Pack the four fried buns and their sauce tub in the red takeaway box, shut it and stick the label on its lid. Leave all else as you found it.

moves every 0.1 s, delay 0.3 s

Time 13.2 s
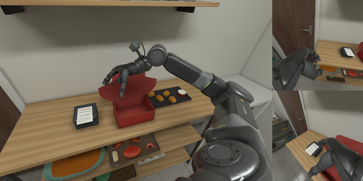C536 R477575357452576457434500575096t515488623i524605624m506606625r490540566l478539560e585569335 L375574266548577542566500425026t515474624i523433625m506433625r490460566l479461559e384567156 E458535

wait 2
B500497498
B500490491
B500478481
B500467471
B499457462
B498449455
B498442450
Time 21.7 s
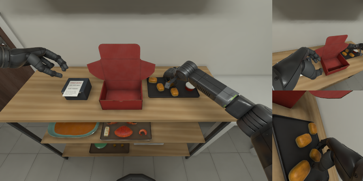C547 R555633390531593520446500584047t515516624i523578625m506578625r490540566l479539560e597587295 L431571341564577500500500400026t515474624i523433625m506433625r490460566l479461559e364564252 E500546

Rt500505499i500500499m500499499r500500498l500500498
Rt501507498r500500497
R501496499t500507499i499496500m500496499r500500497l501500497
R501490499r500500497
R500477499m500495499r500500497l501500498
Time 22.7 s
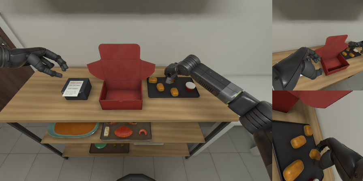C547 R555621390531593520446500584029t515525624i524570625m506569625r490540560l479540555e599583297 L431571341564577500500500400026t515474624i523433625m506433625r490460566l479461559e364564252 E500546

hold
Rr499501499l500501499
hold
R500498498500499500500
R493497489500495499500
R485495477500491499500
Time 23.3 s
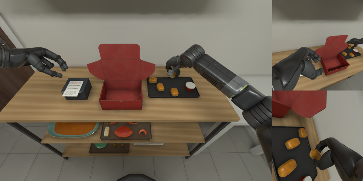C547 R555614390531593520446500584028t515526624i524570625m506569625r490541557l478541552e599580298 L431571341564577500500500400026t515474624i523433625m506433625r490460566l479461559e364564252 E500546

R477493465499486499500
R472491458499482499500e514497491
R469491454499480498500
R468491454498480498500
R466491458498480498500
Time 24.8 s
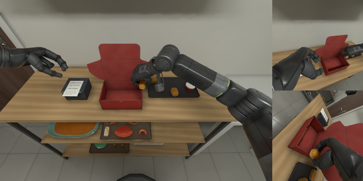C547 R503608364514592536401510513028t515526624i524569625m506569625r490541557l478541552e585578306 L431571341564577500500500400026t515474624i523433625m506433625r490460566l479461559e365564253 E500546

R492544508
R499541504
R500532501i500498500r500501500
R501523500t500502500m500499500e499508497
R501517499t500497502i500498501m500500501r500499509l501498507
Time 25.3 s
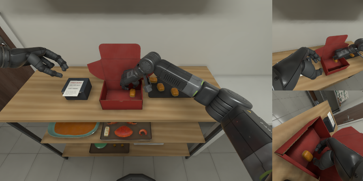C547 R493625369510593537401511500021t515531623i523567624m506566624r490541557l478541552e573584307 L432571341564577500500500400026t515474624i523433625m506433625r490460566l479461559e365564253 E500546

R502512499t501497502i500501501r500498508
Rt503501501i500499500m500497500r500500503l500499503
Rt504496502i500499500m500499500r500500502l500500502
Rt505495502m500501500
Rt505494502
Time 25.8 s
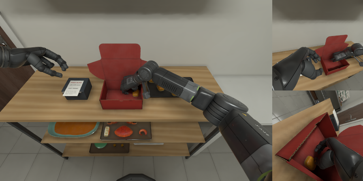C547 R492631370510592538401511500018t511532623i523566625m506565625r490540564l479539558e573586307 L431571341564577500500500400026t515474624i523433625m506433625r490460566l479461559e365564253 E500546

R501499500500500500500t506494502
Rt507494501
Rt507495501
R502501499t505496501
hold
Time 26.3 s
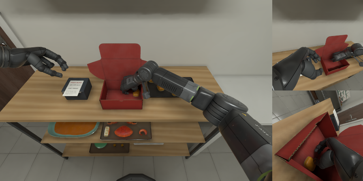C547 R492631370510592538401511499022t514528625i523565625m506566625r490540566l479539560e573586307 L432571341564577500500500400026t515474624i523433625m506433625r490460566l479461559e365564253 E500546

hold
R503493499t504491500i500506500m500506500
R503482499t504484499i500512500m500511500
R503466497t501482499i500514500m500514500
R504455494t497493499
R513453491500498501500t496500500
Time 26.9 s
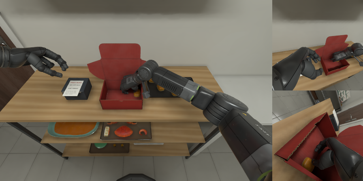C547 R492628369510592538401511499038t519519625i523571625m506572625r490540566l479539560e573585307 L432571341564577500500500400026t515474624i523433625m506433625r490460566l479461559e365564253 E500546

R525457489501496502500m500501500
R541473489501494504500
R552488490502491506500
R559498491502490507500
R559502494502489507500
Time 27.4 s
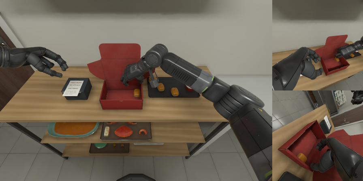C547 R501608366505592540400508495054t515512624i523580625m506581625r490540566l479539560e584578307 L432571341564577500500500400026t515474624i523433625m506433625r490460566l479461559e365564253 E500546

R556507503502488507500
R552513514502488507500e521505483
R544519528502488507500
R534523536502489507500
R522522535502491506500
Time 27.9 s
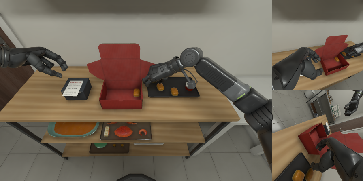C547 R527610366486589543403497476053t515512624i523580625m506581625r490540566l479539560e602582294 L431570341564577500500500400026t515474624i523433625m506433625r490460566l479461559e364564253 E500546

R515518529502493504500
R508509517
hold
hold
hold
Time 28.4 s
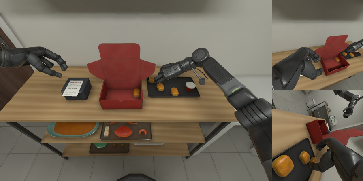C547 R538620380472587542408488462053t515512624i523580625m506581625r490540566l479539560e593584299 L431571341564577500500500400026t515474624i523433625m506433625r490460566l479461559e364563252 E500546

hold
R501509500501500500500
R500518500
R500525499
R500525499501500500500
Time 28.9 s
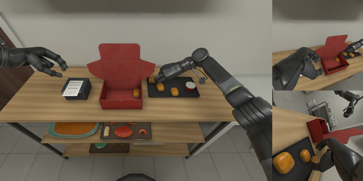C547 R538620381473586542408489462053t515512624i523580625m506581625r490540566l479539560e593584299 L431570341564577500500500400026t515474624i523433625m506433625r490460566l479461559e364564253 E500546

R500522498
R501517498
R501508499
hold
hold
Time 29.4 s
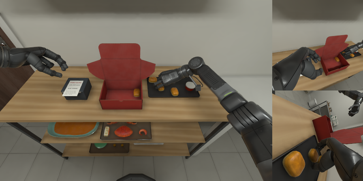C547 R538632381472586543408490462053t515512624i523580625m506581625r490540566l479539560e591589298 L431570341564577500500500400026t515474624i523433625m506433625r490460566l479461559e364563252 E500546

R501499499
hold
Rt500506500i500494500m500495500
Rt500511500i500489500m500489500
Rt500512500i500488500m500488500
Rt500511500i500495500m500490500
Rt500498500i500500499m500495500
Rt500502499i500497499m500500499
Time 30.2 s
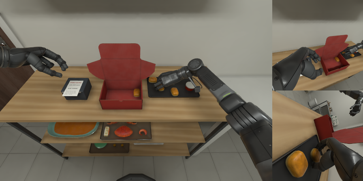C547 R538633381473586543408490462038t515520624i524572625m506573625r490540566l479539560e590589298 L431571341564577500500500400026t515474624i523433625m506433625r490460566l479461559e364564252 E500546

Rt501507498i500495499m500498499r500500498l500500498
Rm500499499r500500497
R501496499m500498500r500500497l501500497
R501490499t501507499i499495499m500497499r500500497
R501478499r500500497l501501498
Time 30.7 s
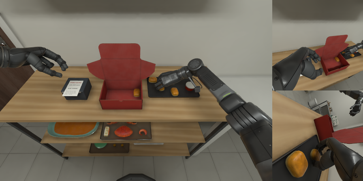C547 R538633381473586543408490462032t515522624i524570625m506569625r490540564l478539558e590589298 L431571341564577500500500400026t515474624i523433625m506433625r490460566l479461559e364564252 E500546

R501464499r500500497l500500498e509484503
R501457500
R500460499r500501498l500500498
R500473499
R500486499
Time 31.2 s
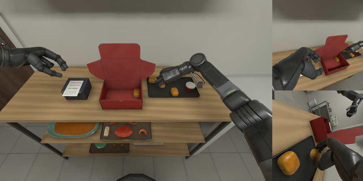C547 R538621381473586543408490462030t515523624i524569625m506568625r490540560l479540555e593584299 L431571341564577500500500400026t515474624i523433625m506433625r490460566l479461559e364564252 E500546

R501496499i500496500r500501498l500501499
hold
hold
R496495487499502499500
R489490475499504499500
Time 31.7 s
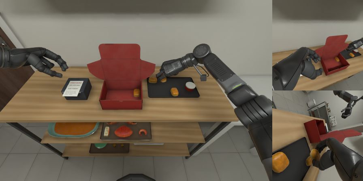C547 R538615381473586543408490462029t515524624i524568625m506567625r490542558l478541553e594582300 L431571341564577500500500400026t515474624i523433625m506433625r490460566l479461559e364564252 E500546

R481486464498507498500t500507499i499495499m500498500r500501500
R473484461498508497500
R462486466497509497500e508496496
R452490476497510497500
R446494489497510498500
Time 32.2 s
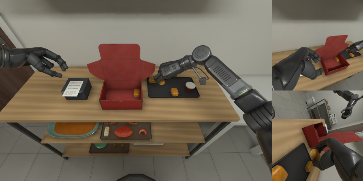C547 R531610369479588543405492470029t514524624i524568625m506567625r490542557l478541553e602583294 L431571341564577500500500400026t515474624i523433625m506433625r490460566l479461559e364563252 E500546

R443497498497509498500
R443498503497508498500
R444499505497508497500
R445499505498509497500
R446501505498509497500
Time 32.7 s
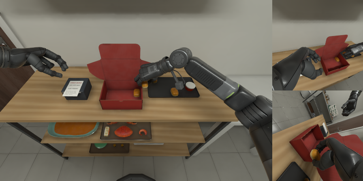C547 R505608364490591541401496486028t514524624i524568625m506567625r490543557l478541553e591582302 L431571341564577500500500400026t515474624i523433625m506433625r490460566l479461559e365564253 E500546

R453511506498507498500t502506499m500498499e457496513
R463523507499505499500
R479537507
R491543506500501500500
R500540504
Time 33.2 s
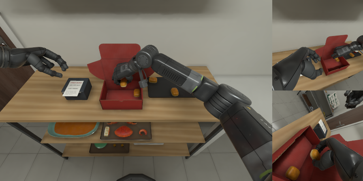C547 R481612367500593538400500499028t515524624i524568625m507567625r490543557l478541553e569579310 L432571341564577500500500400026t515474624i523433625m506433625r490460566l479461559e365564253 E500546

R502531501
R501521500
R501515499
R501508499
hold
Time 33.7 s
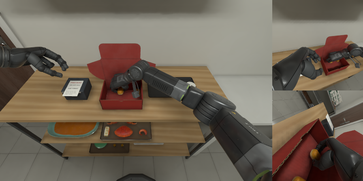C547 R478630369500593537400500500028t515524624i524568625m507566625r490543557l478541553e564587308 L432571341564577500500500400026t515474624i523433625m506433625r490460566l479461559e365564253 E500546

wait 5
R501498499
hold
hold
hold
Rt500503499i500498499m500499500
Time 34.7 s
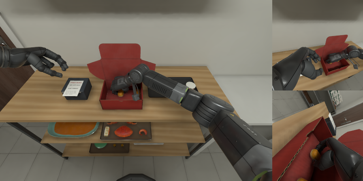C547 R478632369500593538400500500028t515524624i524568625m507566625r490543557l478541553e564588307 L432571341564577500500500400026t515474624i523433625m506433625r490460566l479461559e365564253 E500546

R501498500t499500500i500499500m500499500
Rt500499500i500501500m500501500
Rt500499500i500502500m500502500
Rt501498500i500503500m500503500
Rt501497500i500503500m500503500
Rt500492500i500509500m500509500r500498502l500499502
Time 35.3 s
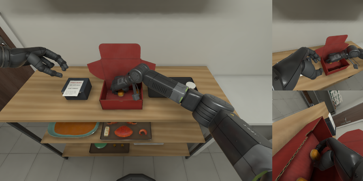C547 R478632370500593538400500500031t515522624i524569625m507568625r490543557l478541553e564588307 L432571341564577500500500400026t515474624i523433625m506433625r490460566l479461559e365564253 E500546

Rm500509500r500498504l501498503
Rt500496500i500506500m500507500r500498504l501498503
Rr500498503l501499503
Rr500499503l500500502
Rl500500502
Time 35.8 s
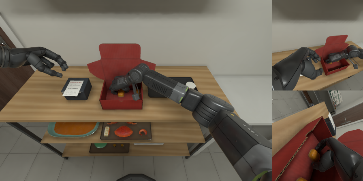C547 R478632370500593538400500500049t515515624i524579625m507578625r490540561l479539555e564588307 L432571341564577500500500400026t515474624i523433625m506433625r490460566l479461559e365564253 E500546

R501498499r500500502
Rl500500502
R501492499r500501501
R501484499r500501501
R501471498
R502459495
R508452493
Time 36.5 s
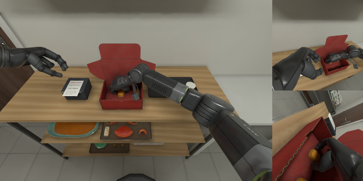C547 R478630370500593538400500500050t515514624i524579625m507579625r490540565l479539559e564587308 L432571341564577500500500400026t515474624i523433625m506433625r490460566l479461559e365564253 E500546

R518452491499500500500e519478505
R532464490497499500500e529483501
R546479491496499500500
R556494492495498500500
R559498493495498500500
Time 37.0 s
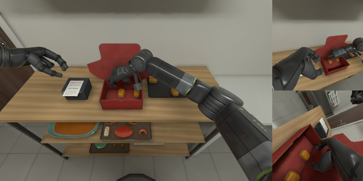C547 R483610367500593537400500500050t515514624i524579625m507579625r491540566l479539560e572578310 L432571341564577500500500400026t515474624i523433625m506433625r490460566l479461559e365564253 E500546

R559500494494498499500
R557502496494498499500
R557505499494498499500
R558508503495498500500
R557511508495498500500
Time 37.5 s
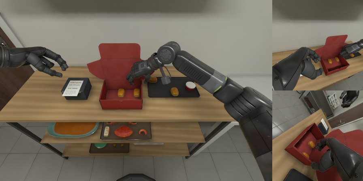C547 R509607363499596530400500497050t515514624i524579625m507579625r491540566l479539560e591578303 L431570341564577500500500400026t515474624i523433625m506433625r490460566l479461559e364564253 E500546

R555513512495498500500e515497491
R554515514494498499500e509495495
R554516514495498499500e506496497
R549515512495498499500
R542512510496498500500
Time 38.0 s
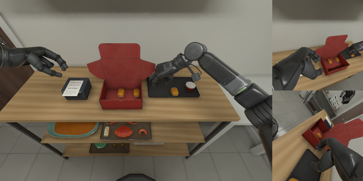C547 R537613366498598521400500493050t515514624i524579625m507579625r491540566l479539560e601578297 L431570341564577500500500400026t515474624i523433625m506433625r490460566l479461559e364563253 E500546

R528507507
hold
R504500500500500499500
hold
hold
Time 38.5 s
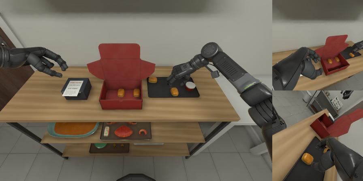C547 R557619371498599514401499490050t515514624i524579625m507579625r491540566l479539560e601577297 L431571341564577500500500400026t515474624i523433625m506433625r490460566l479461559e364564252 E500546

R500499499
hold
R500499499
hold
R500499499
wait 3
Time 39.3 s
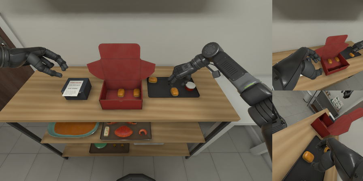C547 R557619371499599514401500490050t515514624i524579625m507579625r491540566l479539560e601577297 L431571341564577500500500400026t515474624i523433625m506433625r490460566l479461559e364564252 E500546

R500508499
R500518499500501500500
R500526498
R501526499500501500500
R501522499
R500517499
R501509499
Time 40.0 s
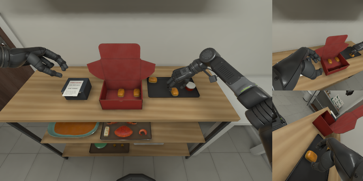C547 R557628371499599514400500491050t515514624i524579625m507579625r491540566l479539560e600581296 L431571341564577500500500400026t515474624i523433625m506433625r490460566l479461559e364564252 E500546

hold
R501499499
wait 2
Rt500506500i500494500m500495500
Rt500511500i500489500m500489500
Rt500512500i500488500m500489500
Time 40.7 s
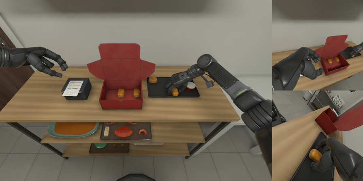C547 R557633371499599514400500491049t515515624i524579626m507579625r491540566l479539560e599583296 L431571341564577500500500400026t515474624i523433625m506433625r490460566l479461559e364564253 E500546

Rt500502500i500499500m500499500
Rt500505499i499498499m500500499r500500498l500501498
Rt500506498r500500497l501500497
R500496499t500507498i500495499m499496499l501501497
R500490499t501506499i500495499r500500497l501501497
R501477499r500500497
